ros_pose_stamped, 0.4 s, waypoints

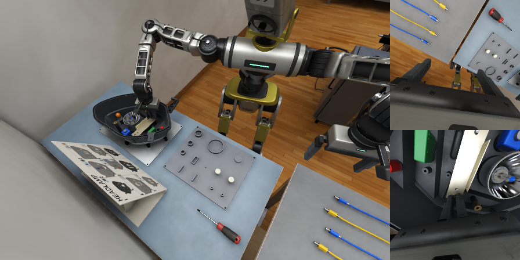R 270 -475 92, -1 0 -100, 20 -98 0, 8. L 459 240 365, 0 0 -100, 0 -100 0, 110. Base. Camera 763 -15 836, -52 -23 -82, -32 94 -7
right_pose: {position: {x: 0.2695, y: -0.4749, z: 0.0915}, orientation: {x: -0.995, y: -0.098, z: 0.003, w: 0.001}}
right_gripper: {position: 0.0079}
left_pose: {position: {x: 0.4593, y: 0.2399, z: 0.3654}, orientation: {x: 1.000, y: 0.000, z: 0.000, w: 0.000}}
left_gripper: {position: 0.1100}
base: {forward: 0.0000, left: 0.0000, turn_left: 0.000}

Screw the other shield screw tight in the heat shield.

right_pose: {position: {x: 0.2707, y: -0.4697, z: 0.0915}, orientation: {x: -0.927, y: 0.374, z: 0.003, w: -0.002}}
right_gripper: {position: 0.0000}
left_pose: {position: {x: 0.4591, y: 0.2395, z: 0.3661}, orientation: {x: 1.000, y: 0.000, z: 0.000, w: 0.000}}
